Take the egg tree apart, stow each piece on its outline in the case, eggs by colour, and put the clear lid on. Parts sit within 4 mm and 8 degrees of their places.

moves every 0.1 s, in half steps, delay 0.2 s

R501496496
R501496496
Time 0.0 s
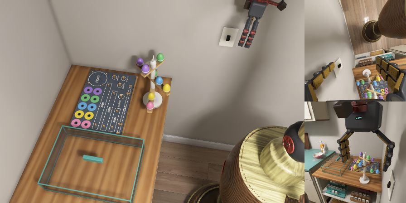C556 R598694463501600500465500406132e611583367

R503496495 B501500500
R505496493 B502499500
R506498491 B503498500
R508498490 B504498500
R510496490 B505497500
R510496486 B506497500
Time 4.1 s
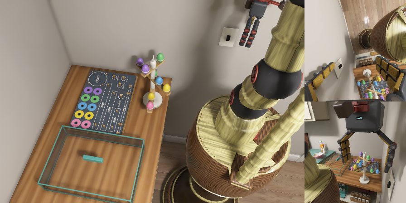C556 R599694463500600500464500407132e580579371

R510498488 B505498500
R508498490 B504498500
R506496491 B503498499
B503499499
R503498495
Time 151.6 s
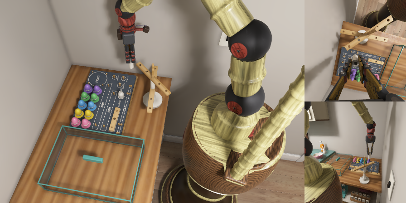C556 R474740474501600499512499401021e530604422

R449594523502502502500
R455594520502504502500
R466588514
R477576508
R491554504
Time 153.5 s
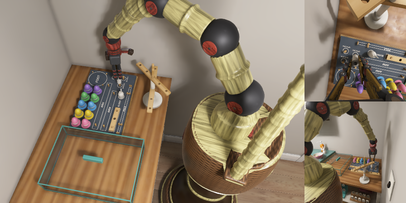C556 R454783484500600500509500400021e508635437

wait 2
R504504497
R503512495500500498500
R501520496
R500524498
R502524498
R504518497
R502506498
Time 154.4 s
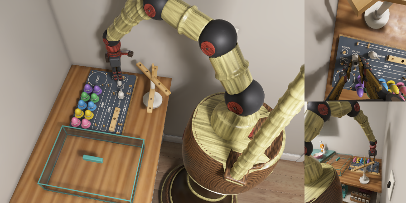C556 R454787484502600499509499400021e507639438

hold
R502498498
hold
R502498498502500500510
hold
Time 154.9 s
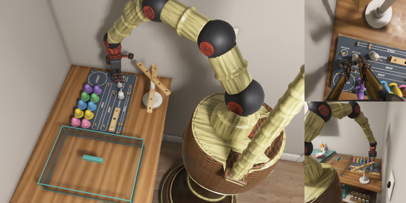C556 R455790484501600500509499400021e506641439

R502498498500500500500
hold
hold
hold
hold
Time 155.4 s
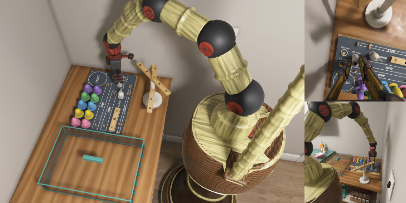C556 R455790484502600500509500400030e506641439

hold
R502476498
R502456498500500500510
R507428495500504500500
R518414489500510500500
R528406485500522502500
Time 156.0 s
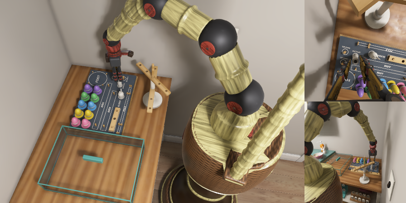C556 R455785484502600500509500400031e507638438

R539410479500532500500
R544416476500536498500
R548420473500536498500
R552424472500538500500
R554424472500538500500
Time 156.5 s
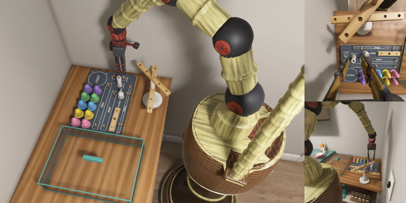C556 R464762479501600501485501401041e518619431

R556426472498538498500
R558426471498538498500
R560428471498538498500
R559430469500538498500
R561432469500538498500
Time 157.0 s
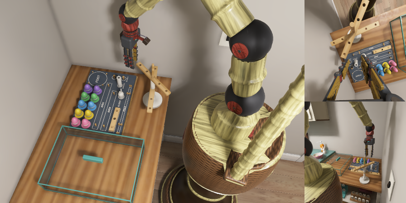C556 R478743473500600501452500412041e532603420

R563434468498538500500
R565442468498536500500
R563452468498530498500
R554478472498520498500
R537504481500512498500
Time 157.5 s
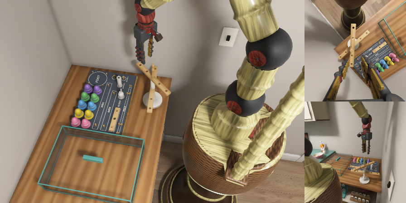C556 R493728465499600501428500431041e549590407

R521522490
R508524497
R502520500
R504512499
hold
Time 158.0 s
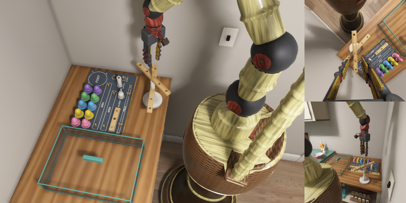C556 R501729461500600500421500439041e553589404

hold
hold
hold
R500498498
hold
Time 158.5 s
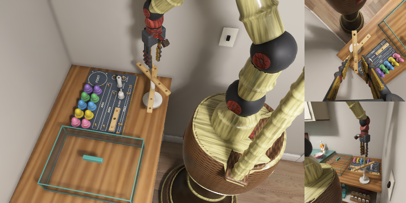C556 R501730461500600500421500439041e553589405

hold
R502498500
hold
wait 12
R504512497
R504528499
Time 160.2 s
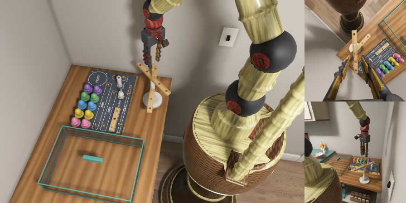C556 R501731462500600500421500439041e553589405

R504548499
R502562500
R502572500
R502572500
R504566497
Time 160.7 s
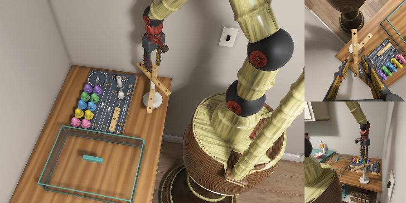C556 R501741462500600500421500439041e548593410

R504558497500500500474
R502542498
R502528498
R503512495
hold
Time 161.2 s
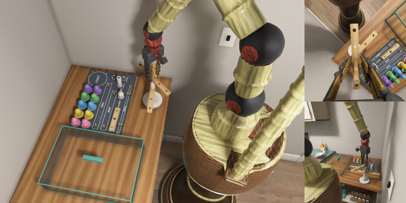C556 R501757462501600499421500439041e541602419

R502496498
hold
hold
hold
R502484498
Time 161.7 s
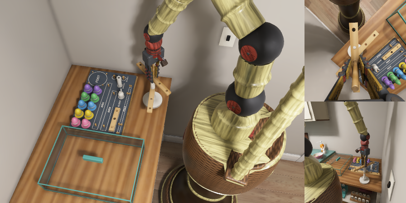C556 R502760462500600500421500439026e540603419

R502466498
R502440498
R502422498
R502400498
R502390498
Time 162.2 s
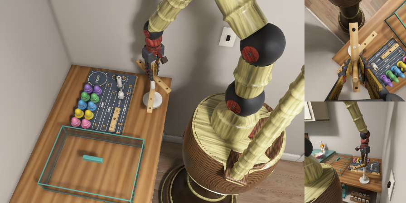C556 R501754462500600500421500439025e543599416

R500390498
R493402497
R474428492
R453460490
R426498487
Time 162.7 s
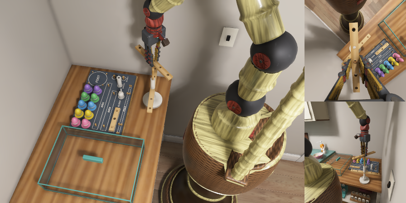C556 R501730462500600500421500439025e554588404

R410528486500502502500
R404550485500508502500
R407560482498516502500
R415566479498526502500
R419568478501534504500
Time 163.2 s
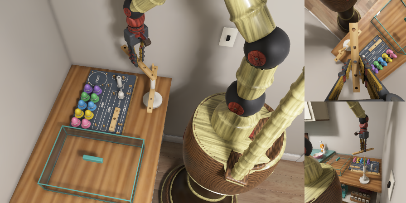C556 R481729459501600500420501441025e543592407

R420572476501538504500
R424576471501540504500
R429582468500540502500
R437586467500538502500
R447590465500538502500
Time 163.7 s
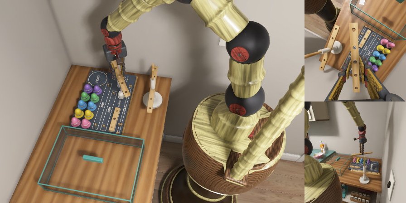C556 R459748453501600500406501467025e522605413

R457596467501538504500
R468602471501538504500
R480604477500538502500
R489596486500528502500
R497582492501518504500
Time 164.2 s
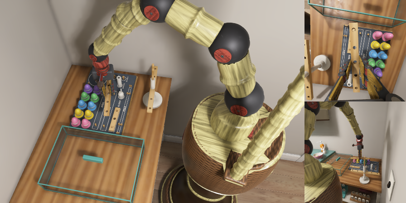C556 R445773444501600500400501501025e505623414

R502558498501510504500
R506538499
R504522501
R502514502
hold
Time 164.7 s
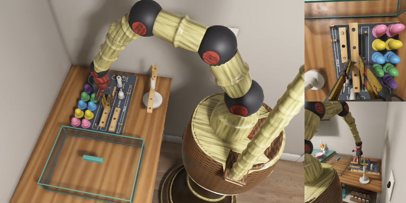C556 R443793442500600500401500517025e497636416

hold
hold
R504496499
hold
hold
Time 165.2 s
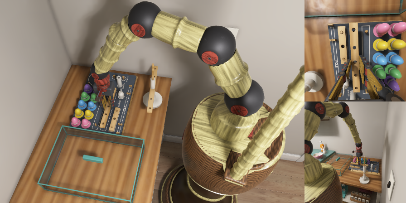C556 R443795442500600500401500517025e496638417

R502498502
hold
R502496502
hold
hold
hold
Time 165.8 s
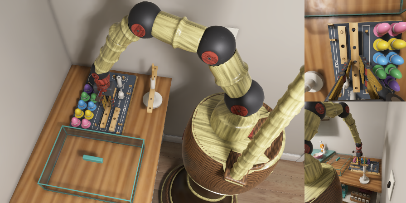C556 R443795442500600500401500517025e496638417

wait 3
R502502502500500498500
R502510502
R502518502
R502522502
R502520500
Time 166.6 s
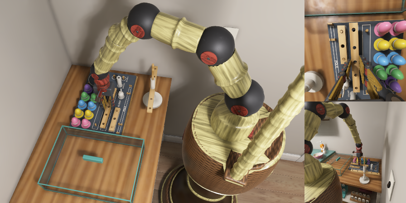C556 R443797443501600500401501517025e495640417

R502516500
R502506500500500500500
hold
hold
R502498500500500500510
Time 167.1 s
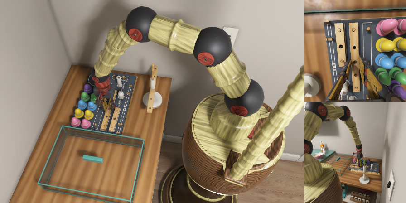C556 R443802443501600500401501517025e494644418

R502498500500500500506
hold
hold
hold
hold
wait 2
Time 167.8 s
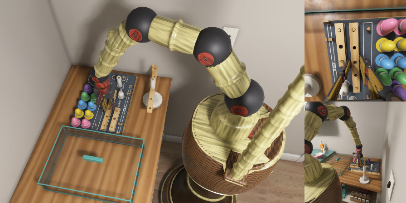C556 R443802443502600500401502517032e493644418

R504476501
R504456501498500500508
R513430506
R530414509500500500500
R547406514
R560408518
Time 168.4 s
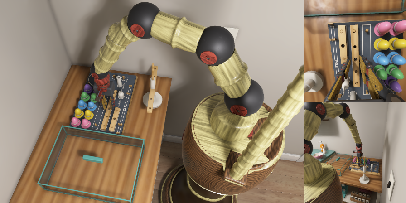C556 R444794443501600499401501517032e497637417

R567412522
R567412524500498498500
R567412522500498498500
R567412520500498498500
R567410520
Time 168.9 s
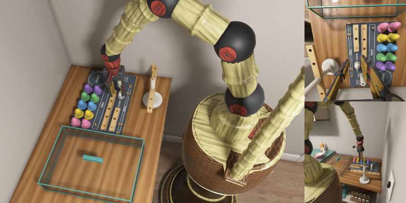C556 R457773447500600500401500517040e513617416

R567410520500498498500
R567410520
R567410520500498498500
R565408521
R565408521
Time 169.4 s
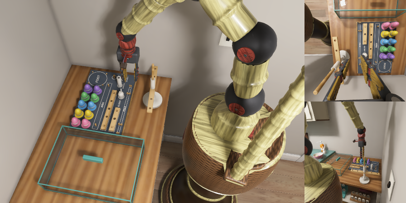C556 R476748453500600500401500515040e532600412

R567412520500498498500
R567418520
R560440520
R552466517
R537504512
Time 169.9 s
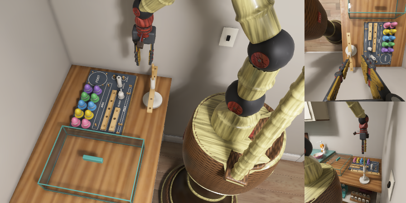C556 R493725459499600500401499513040e551588403

R521532506
R513540502
R506532501502500500500
R504518499
R504510497
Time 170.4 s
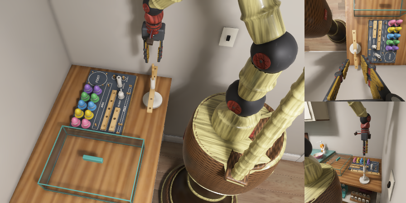C556 R501727462500600499401501513040e554588404

hold
R502500498
hold
hold
R502496498
